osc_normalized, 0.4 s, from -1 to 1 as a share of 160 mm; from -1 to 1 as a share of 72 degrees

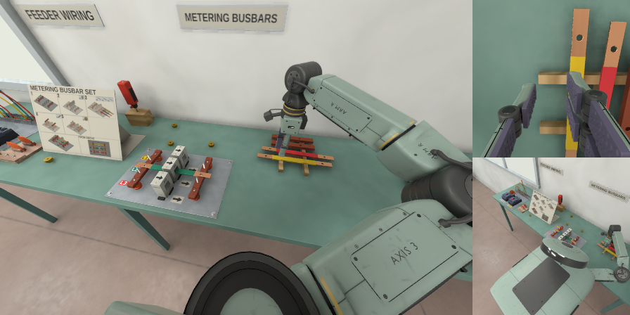R 698 -59 112, -1 1 -100, 100 1 0, 32. Base. Head 12 45. Camera 235 17 500, 69 15 -71, 21 -98 0

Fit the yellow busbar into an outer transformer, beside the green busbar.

[0.200, -0.543, -0.131, 0.000, 0.000, 0.000, 0.47, 0.000, 0.000, 0.000, 0.000, 0.000]
